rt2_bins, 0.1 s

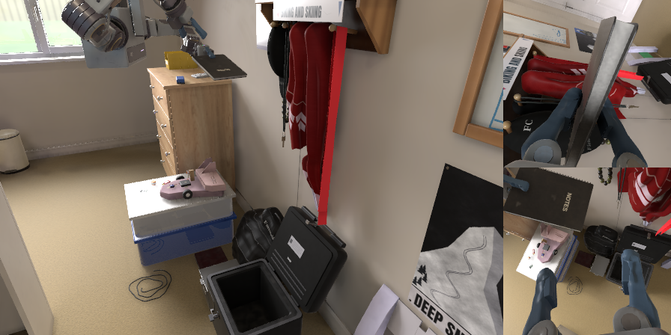R 351 -292 1290, 38 55 -74, 82 -57 0, 72. L 384 5 1174, 52 -83 -22, -11 18 -98, 12. Base. Camera 493 -1431 1349, 4 90 -43, 100 -4 -1

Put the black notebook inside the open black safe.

0 128 128 128 128 128 128 0 128 128 128 128 128 128 254 140 107 127
